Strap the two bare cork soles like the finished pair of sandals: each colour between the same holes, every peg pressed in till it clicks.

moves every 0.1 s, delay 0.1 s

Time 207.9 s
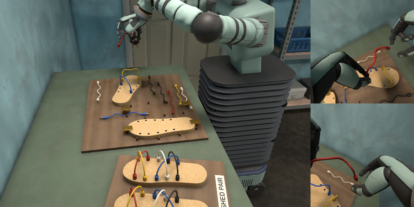C534 R464603535491589455402483488015t513520605i513559605m505537562e506585629 L478600511512594531591477535001t513470604i513452606m505462553e540564447

hold
hold
hold
hold
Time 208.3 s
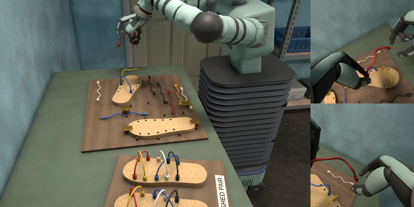C534 R464603535491589455402483488015t513520605i513559605m505537562e506585629 L478600511512594531591477535001t513470604i513452606m505462553e540564447

hold
R500499500501498500500
R498499499503495501500
R496499498506492501500
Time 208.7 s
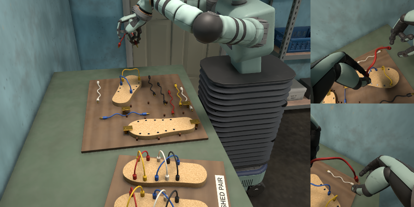C534 R464603535492589456403483485015t513520605i513559605m505537562e506585629 L478600511512594531591477535001t513470604i513452606m505462553e540564447

R495499497508489502500
R494500497508487503500
R493500497508487503500
R493502497508488503500
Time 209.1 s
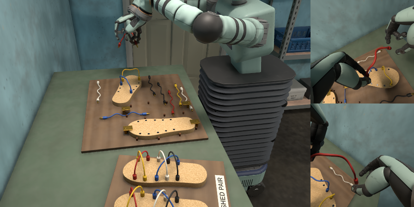C534 R461604534496594466407483466015t513520605i513559605m505537562e506584626 L478600511512594531591477535001t513470604i513452606m505462553e540564447

R495504496507489503500
R497506496505493503500
R499508497503496502500t500503500i500498500
R500507498t500504500
